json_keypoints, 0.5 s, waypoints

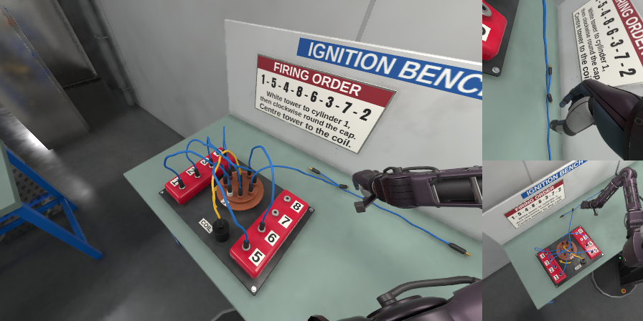R 365 -448 951, -2 -37 -93, 100 -9 1, 17, tips 12 19 105, 13 60 105, 5 37 62, -8 34 55, -18 32 50. Base. Camera 129 -21 1424, 68 -15 -72, -22 -98 0
{"arm": {"points": [367.4, -403.3, 1061.9, 346.4, -446.6, 950.5, 382.9, -449.9, 950.9], "thumb": [12.5, 19.0, 104.7], "index": [12.9, 59.7, 105.1], "middle": [5.1, 36.9, 62.2], "ring": [-8.2, 34.0, 55.2], "little": [-17.9, 32.4, 49.8]}, "base": [0.0, 0.0, 0.000]}

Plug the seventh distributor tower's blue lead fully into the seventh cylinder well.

{"arm": {"points": [394.1, -428.3, 1043.5, 363.5, -472.7, 934.8, 398.6, -482.1, 934.8], "thumb": [12.6, 19.4, 104.7], "index": [12.8, 59.8, 105.1], "middle": [4.7, 36.9, 61.9], "little": [-17.7, 32.4, 49.8]}, "base": [-0.2, -0.2, -0.001]}
